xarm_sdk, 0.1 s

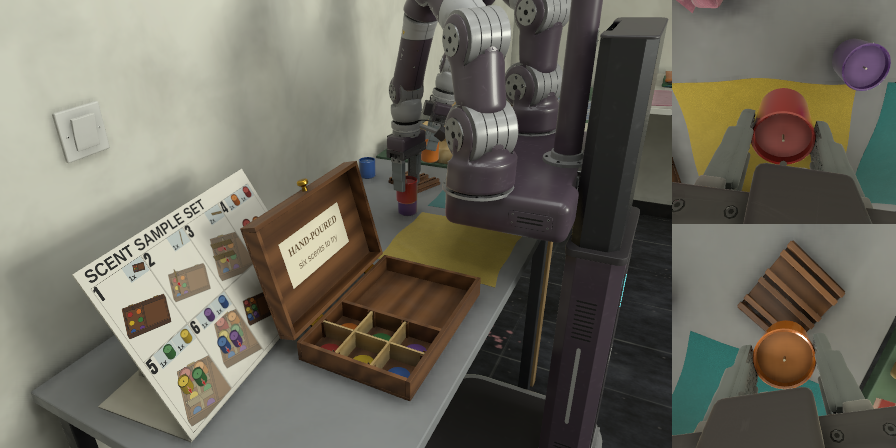R 354 -302 130, 23 13 -96, 50 -87 1, 51. L 296 -12 129, 0 0 -100, -17 -99 0, 51. Base. Camera -225 1129 650, 48 -75 -45, -86 -51 -6
right.set_servo_cartesian([354.2, -301.8, 130.1, 179.7, -15.3, 30.1])
right.set_gripper_position(461)
left.set_servo_cartesian([296.4, -12.1, 128.8, 179.9, 0.0, -9.8])
left.set_gripper_position(458)
base.move(0.0, 0.0, 0.0)

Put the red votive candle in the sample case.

right.set_servo_cartesian([354.8, -302.7, 129.9, 179.7, -15.3, 30.1])
right.set_gripper_position(372)
left.set_servo_cartesian([297.1, -13.1, 129.0, 179.9, 0.0, -9.8])
left.set_gripper_position(369)
base.move(-1.8, 2.3, 0.1)
